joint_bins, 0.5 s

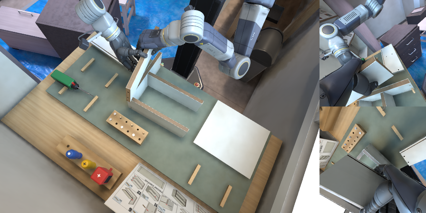R joints 39 69 -80 84 104 -72 121, 484 14 262, -12 98 -17, 3 -17 -98, 96, tips 16 -19 119, 21 112 120, 4 111 122, -12 111 119, -28 104 102. L joints 18 42 -47 105 58 -91 -22, 406 -9 247, 1 -9 -100, -22 97 -9, 9, tips 15 -33 123, 20 -57 125, 3 -57 125, -13 -57 122, -29 -57 110. Torso joints 682. Base. Camera 786 240 840, -33 -14 -93, -55 83 7

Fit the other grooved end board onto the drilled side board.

128 128 128 128 128 128 128 255 132 117 123 128 143 121 128 139 123 128 139 122 128 133 124 128 128 128 128 128 128 128 0 128 128 128 128 128 128 128 128 128 128 128 128 128 128 128 128 128 128 128
